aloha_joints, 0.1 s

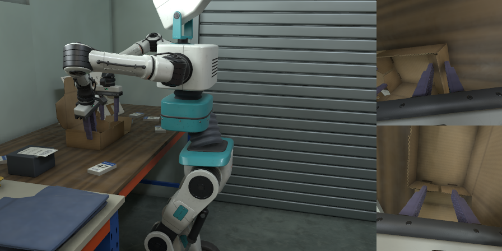R joints 110 30 -123 97 -75 66 -31, 477 -159 83, 1 0 -100, 100 -2 1, 64. L joints 101 40 -116 110 -85 49 -117, 446 85 68, 10 -35 -93, 6 94 -34, 29. Torso joints 329. Base. Camera -254 1376 483, 20 -95 -25, -98 -21 3
[1.763, 0.695, -2.024, 1.912, -1.475, 0.847, -2.042, 0.23, 1.915, 0.531, -2.152, 1.685, -1.302, 1.150, -0.539, 0.50, 0.329, 0.000, 0.000, 0.000]

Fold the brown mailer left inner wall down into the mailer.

[1.795, 0.509, -2.089, 1.878, -1.596, 0.959, -1.829, 0.15, 1.885, 0.526, -2.165, 1.675, -1.310, 1.131, -0.544, 0.51, 0.328, 0.000, 0.000, -0.001]
